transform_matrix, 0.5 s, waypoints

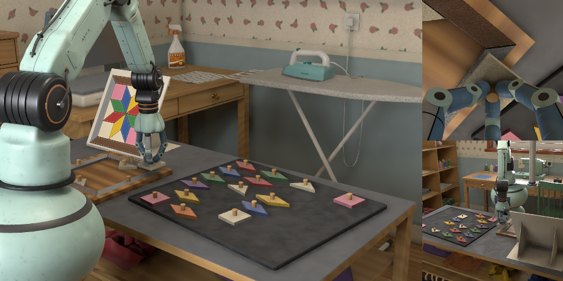R 472 185 850, 0 0 -100, 14 -99 0, 8, tips 0 -12 146, 11 6 146, -10 6 146. Base. Camera -631 -1018 1413, 72 63 -30, 65 -76 -2
matrix: 0.990 0.141 -0.002 0.472 0.141 -0.990 -0.002 0.185 -0.002 0.002 -1.000 0.850; gripper: 0.008; thumb: 0.000 -0.012 0.146; index: 0.011 0.006 0.146; middle: -0.010 0.006 0.146
base: 0.000 0.000 0.000

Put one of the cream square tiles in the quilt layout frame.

matrix: 0.986 0.167 -0.003 0.469 0.167 -0.986 0.006 0.246 -0.002 -0.007 -1.000 0.844; gripper: 0.000; thumb: 0.000 -0.008 0.143; index: 0.005 0.001 0.143; middle: -0.004 0.002 0.143
